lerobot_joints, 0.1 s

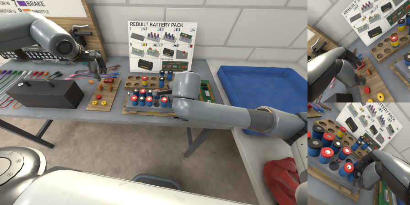R joints 56 48 -65 134 34 -95 83, 478 -19 83, 2 -2 -100, 100 9 1, 27, tips 17 24 124, 25 68 125, 6 67 124, -13 42 57. L joints 60 109 -56 115 -92 55 -144, 512 325 164, -1 0 -100, -100 -9 1, 37, tips 17 -20 124, 26 -74 125, 6 -74 124, -13 -40 66. Torso joints 548. Base. Head 9 52. Camera 124 12 497, 61 10 -78, 16 -99 0
{"right_j1.pos": 56.4, "right_j2.pos": 48.2, "right_j3.pos": -64.6, "right_j4.pos": 134.1, "right_j5.pos": 33.9, "right_j6.pos": -94.7, "right_j7.pos": 83.2, "right_grip.pos": 28, "right_thumb_x.pos": 16.6, "right_thumb_y.pos": 24.1, "right_thumb_z.pos": 123.8, "right_index_x.pos": 25.5, "right_index_y.pos": 68.3, "right_index_z.pos": 124.6, "right_middle_x.pos": 5.6, "right_middle_y.pos": 67.5, "right_middle_z.pos": 124.1, "right_ring_x.pos": -13.5, "right_ring_y.pos": 42.2, "right_ring_z.pos": 56.9, "left_j1.pos": 60.3, "left_j2.pos": 109.1, "left_j3.pos": -56.5, "left_j4.pos": 115.2, "left_j5.pos": -92.2, "left_j6.pos": 55.0, "left_j7.pos": -143.9, "left_grip.pos": 39, "left_thumb_x.pos": 16.8, "left_thumb_y.pos": -20.1, "left_thumb_z.pos": 123.6, "left_index_x.pos": 26.0, "left_index_y.pos": -73.8, "left_index_z.pos": 124.8, "left_middle_x.pos": 5.6, "left_middle_y.pos": -73.5, "left_middle_z.pos": 124.3, "left_ring_x.pos": -13.1, "left_ring_y.pos": -40.0, "left_ring_z.pos": 66.3, "t1.pos": 548.1, "forward.pos": 0.0, "left.pos": 0.0, "turn_left.pos": 0.0, "pan.pos": 9.1, "tilt.pos": 51.6}

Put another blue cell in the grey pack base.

{"right_j1.pos": 56.4, "right_j2.pos": 48.1, "right_j3.pos": -64.4, "right_j4.pos": 133.7, "right_j5.pos": 34.4, "right_j6.pos": -94.5, "right_j7.pos": 82.9, "right_grip.pos": 32, "right_thumb_x.pos": 16.6, "right_thumb_y.pos": 23.1, "right_thumb_z.pos": 122.8, "right_index_x.pos": 25.4, "right_index_y.pos": 70.5, "right_index_z.pos": 124.5, "right_middle_x.pos": 5.6, "right_middle_y.pos": 71.5, "right_middle_z.pos": 124.1, "right_ring_x.pos": -13.3, "right_ring_y.pos": 41.4, "right_ring_z.pos": 57.5, "left_j1.pos": 60.3, "left_j2.pos": 109.0, "left_j3.pos": -56.5, "left_j4.pos": 115.0, "left_j5.pos": -92.2, "left_j6.pos": 55.0, "left_j7.pos": -144.0, "left_grip.pos": 39, "left_thumb_x.pos": 17.0, "left_thumb_y.pos": -20.2, "left_thumb_z.pos": 123.6, "left_index_x.pos": 25.5, "left_index_y.pos": -73.9, "left_index_z.pos": 124.7, "left_middle_x.pos": 5.6, "left_middle_y.pos": -73.6, "left_middle_z.pos": 124.2, "left_ring_x.pos": -13.3, "left_ring_y.pos": -40.1, "left_ring_z.pos": 65.7, "t1.pos": 548.0, "forward.pos": 0.0, "left.pos": 0.0, "turn_left.pos": 0.0, "pan.pos": 9.0, "tilt.pos": 51.6}
